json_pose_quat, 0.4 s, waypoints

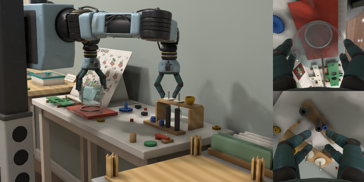R 400 -338 142, 0 0 -100, -61 79 0, 29, tips 19 -22 131, 19 22 131, -19 22 131, -19 -22 131. L 356 87 124, 0 0 -100, -93 37 1, 103, tips 19 59 132, 19 -60 132, -19 -60 132, -19 59 132. Base. Camera -755 -1329 430, 69 70 -18, 71 -70 0
{"right": {"position": [0.400, -0.338, 0.142], "rotation": [0.000, 0.324, -0.946, -0.001], "gripper": 0.029, "thumb": [0.019, -0.022, 0.131], "index": [0.019, 0.022, 0.131], "middle": [-0.019, 0.022, 0.131], "ring": [-0.019, -0.022, 0.131]}, "left": {"position": [0.356, 0.087, 0.124], "rotation": [0.000, 0.559, -0.829, -0.003], "gripper": 0.103, "thumb": [0.019, 0.059, 0.132], "index": [0.019, -0.060, 0.132], "middle": [-0.019, -0.060, 0.132], "ring": [-0.019, 0.059, 0.132]}, "base": [0.000, 0.000, 0.000]}

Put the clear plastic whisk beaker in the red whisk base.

{"right": {"gripper": 0.028}, "left": {"position": [0.355, 0.088, 0.113], "rotation": [0.000, 0.559, -0.829, -0.001], "gripper": 0.089, "thumb": [0.019, 0.035, 0.134], "index": [0.020, -0.021, 0.134], "middle": [-0.018, -0.021, 0.134], "ring": [-0.018, 0.023, 0.134]}}
